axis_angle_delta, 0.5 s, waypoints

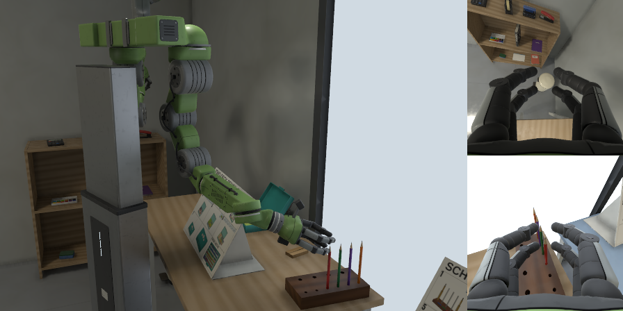R 218 -654 953, 68 -63 -38, -68 -73 0, 19, tips 18 -17 146, 18 18 146, -18 18 146, -18 -18 146. L 379 621 1322, 42 61 -67, 90 -35 25, 25, tips 18 21 147, 18 -20 147, -18 -20 147, -18 20 147. Base. Camera -743 -1280 1489, 66 71 -24, 73 -68 0

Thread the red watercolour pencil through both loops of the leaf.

right position: 0.1 0.0 -12.0; rotation: -0.04 0.09 -0.99 0.5; gripper: 1.9; index: 0.0 0.0 0.0; middle: 0.0 0.1 0.0; ring: 0.0 0.0 0.0
left position: 0.0 0.0 0.0; rotation: -0.62 0.78 -0.03 0.1; gripper: 2.5; thumb: 0.0 0.0 0.0; index: 0.0 0.0 0.0; middle: 0.0 0.0 0.0; ring: 0.0 0.0 0.0
base: 0.0 0.0 0.0
